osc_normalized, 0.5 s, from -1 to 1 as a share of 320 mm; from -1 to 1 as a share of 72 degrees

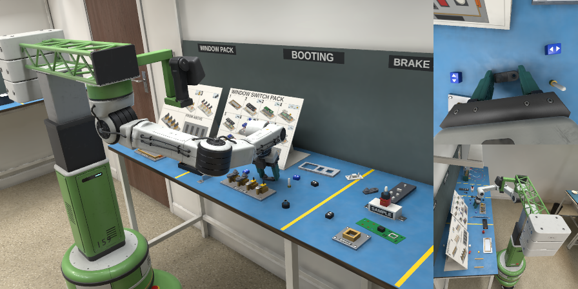R 538 490 869, -10 32 -94, 95 30 0, 53. Base. Camera 1516 -553 1581, -72 59 -37, 66 75 -10

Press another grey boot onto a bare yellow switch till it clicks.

[0.003, -0.027, 0.214, -0.034, 0.006, -0.138, 0.08, 0.000, 0.000, 0.000]
